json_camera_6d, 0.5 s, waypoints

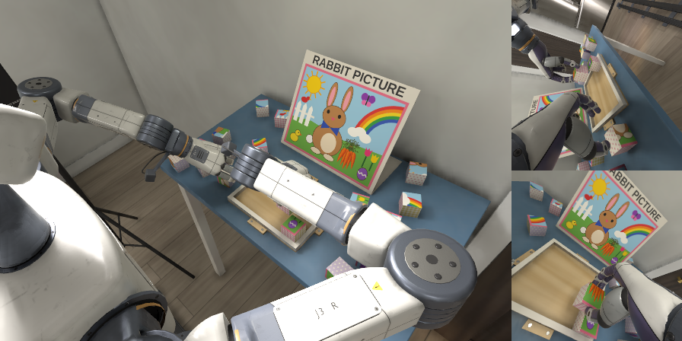R 80 59 792, 10 67 73, 71 -57 42, 40, tips 15 19 124, 24 74 125, 7 74 125, -10 43 56, -22 41 51. L -88 2 905, 39 21 90, -82 -36 44, 54, tips 15 -12 124, 24 -81 125, 6 -81 125, -10 -40 66, -21 -39 59. Base. Camera 1588, -10 -67 -73
{"right": {"position": [0.080, 0.059, 0.792], "rotation": [-0.698, -0.476, 0.534, 0.708, -0.567, 0.421], "gripper": 0.040, "thumb": [0.015, 0.019, 0.124], "index": [0.024, 0.074, 0.125], "middle": [0.007, 0.074, 0.125], "ring": [-0.010, 0.043, 0.056], "little": [-0.022, 0.041, 0.051]}, "left": {"position": [-0.088, 0.002, 0.905], "rotation": [-0.417, 0.908, -0.034, -0.821, -0.360, 0.443], "gripper": 0.054, "thumb": [0.015, -0.012, 0.124], "index": [0.024, -0.081, 0.125], "middle": [0.006, -0.081, 0.125], "ring": [-0.010, -0.040, 0.066], "little": [-0.021, -0.039, 0.059]}, "base": [0.000, 0.000, 0.000]}

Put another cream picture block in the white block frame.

{"right": {"position": [0.060, 0.083, 0.820], "rotation": [-0.717, -0.466, 0.518, 0.690, -0.578, 0.436], "gripper": 0.025, "thumb": [0.017, 0.040, 0.120], "index": [0.023, 0.064, 0.123], "middle": [0.006, 0.064, 0.122], "ring": [-0.010, 0.043, 0.056], "little": [-0.021, 0.041, 0.052]}, "left": {"position": [-0.102, 0.001, 0.927], "rotation": [-0.391, 0.920, 0.007, -0.827, -0.355, 0.436], "gripper": 0.055, "thumb": [0.015, -0.012, 0.124], "index": [0.024, -0.081, 0.125], "middle": [0.006, -0.082, 0.125], "ring": [-0.010, -0.040, 0.065], "little": [-0.021, -0.039, 0.059]}, "base": [0.000, 0.000, 0.000]}
